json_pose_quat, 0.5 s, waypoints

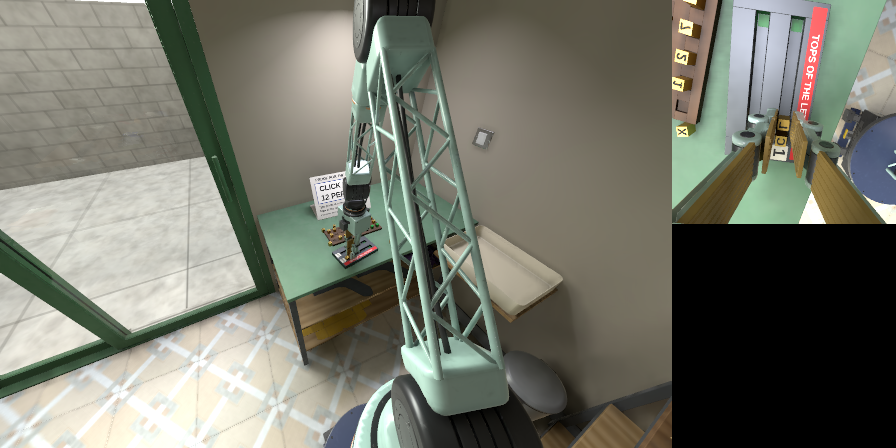R 651 -216 47, 0 0 -100, -99 -13 0, 19. Base. Camera 55 170 804, 68 -35 -64, -46 -89 0
{"arm": {"position": [0.651, -0.216, 0.047], "rotation": [0.000, -0.752, 0.659, 0.000], "gripper": 0.019}, "base": [0.000, 0.000, 0.000]}

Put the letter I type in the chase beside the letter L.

{"arm": {"position": [0.653, -0.217, 0.057], "rotation": [-0.002, -0.752, 0.659, 0.001]}, "base": [-0.001, 0.000, 0.000]}
